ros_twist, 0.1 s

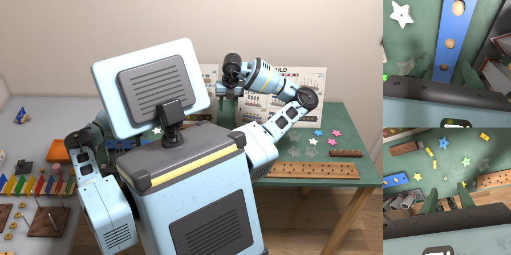R 350 -375 251, 0 0 -100, -51 -86 0, 44. L 542 -43 56, 1 0 -100, -85 52 0, 71. Base. Camera -520 318 1164, 63 -37 -68, -50 -87 1

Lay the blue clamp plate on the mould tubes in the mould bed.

right_twist: {linear: {x: 0.000, y: 0.000, z: 0.000}, angular: {x: 0.00, y: 0.00, z: 0.00}}
right_gripper: {position: 0.044}
left_twist: {linear: {x: 0.002, y: -0.003, z: -0.098}, angular: {x: 0.00, y: 0.00, z: 0.00}}
left_gripper: {position: 0.071}
cmd_vel: {linear: {x: 0.000, y: 0.000}, angular: {z: 0.00}}
